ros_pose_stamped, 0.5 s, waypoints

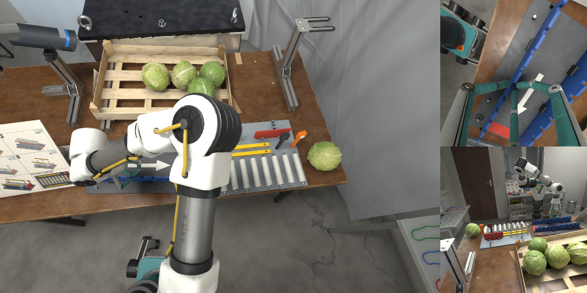R 452 60 74, 2 -2 -100, 100 2 2, 14, tips 0 -15 199, 9 8 198, -10 8 198. Base. Camera 227 -263 868, 41 -2 -91, 3 -100 3
pose: {position: {x: 0.4515, y: 0.0599, z: 0.0744}, orientation: {x: 0.699, y: 0.715, z: 0.000, w: 0.014}}
gripper: {position: 0.0137}
thumb: {thumb_x: 0.0000, thumb_y: -0.0151, thumb_z: 0.1987}
index: {index_x: 0.0092, index_y: 0.0079, index_z: 0.1979}
middle: {middle_x: -0.0097, middle_y: 0.0078, middle_z: 0.1983}
base: {forward: 0.0000, left: 0.0000, turn_left: 0.000}

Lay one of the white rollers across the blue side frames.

pose: {position: {x: 0.4558, y: -0.0056, z: 0.1349}, orientation: {x: 0.799, y: 0.601, z: 0.000, w: 0.012}}
gripper: {position: 0.0463}
thumb: {thumb_x: 0.0000, thumb_y: -0.0291, thumb_z: 0.1997}
index: {index_x: 0.0252, index_y: 0.0149, index_z: 0.1989}
middle: {middle_x: -0.0247, middle_y: 0.0148, middle_z: 0.1993}
base: {forward: 0.0001, left: 0.0001, turn_left: 0.000}
